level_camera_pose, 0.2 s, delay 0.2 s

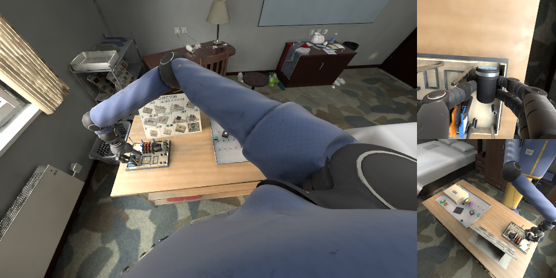R -492 797 438, 1 100 1, -99 1 -11, 36, tips 0 -30 177, 15 29 179, -15 29 179. Base. Head -26 53. Camera 1647, 0 80 60, 100 0 0
R377699360501600501401501489036t500500500i500500500m500500500 B500500500 E500500

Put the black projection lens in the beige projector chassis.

R377700360500600501401501489046t500496500i500505500m500505500
